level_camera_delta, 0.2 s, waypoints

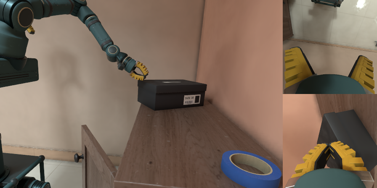R 20 86 884, 84 50 -21, -49 86 12, 0. L -712 -102 1097, 0 100 0, -100 0 9, 87. Camera 466, 1 20 98, 100 -5 0

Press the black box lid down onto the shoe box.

R534492516500502501500 L500500500500500500501
